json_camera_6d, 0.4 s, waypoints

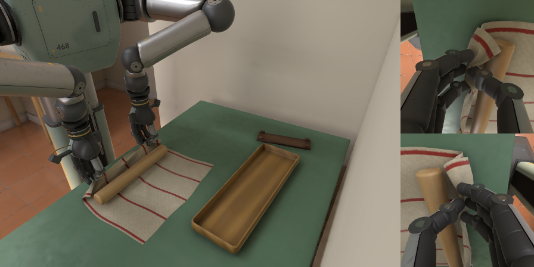R -323 127 811, 4 84 54, -83 -28 49, 0, tips 0 -13 145, 23 -4 145, 0 4 148, -23 -4 145. L -193 27 967, 3 84 54, 83 28 -48, 0, tips 0 9 144, 23 0 145, 0 -8 147, -23 4 145. Camera 601, -3 -84 -54
{"right": {"position": [-0.323, 0.127, 0.811], "rotation": [-0.559, 0.465, -0.687, -0.829, -0.276, 0.487], "gripper": 0.000, "thumb": [0.000, -0.013, 0.145], "index": [0.023, -0.004, 0.145], "middle": [0.000, 0.004, 0.148], "ring": [-0.023, -0.004, 0.145]}, "left": {"position": [-0.193, 0.027, 0.967], "rotation": [0.550, -0.467, 0.692, 0.835, 0.276, -0.477], "gripper": 0.000, "thumb": [0.000, 0.009, 0.144], "index": [0.023, 0.000, 0.145], "middle": [0.000, -0.008, 0.147], "ring": [-0.023, 0.004, 0.145]}}

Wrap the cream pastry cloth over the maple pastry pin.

{"right": {"position": [-0.293, 0.130, 0.791], "rotation": [-0.558, 0.465, -0.687, -0.829, -0.275, 0.487], "gripper": 0.000, "thumb": [0.000, -0.005, 0.141], "index": [0.023, -0.004, 0.145], "middle": [0.000, -0.004, 0.144], "ring": [-0.023, -0.004, 0.145]}, "left": {"position": [-0.169, 0.027, 0.945], "rotation": [0.550, -0.467, 0.692, 0.835, 0.276, -0.477], "gripper": 0.000, "thumb": [0.000, 0.002, 0.141], "index": [0.023, -0.001, 0.145], "middle": [0.000, -0.002, 0.145], "ring": [-0.023, 0.004, 0.145]}}
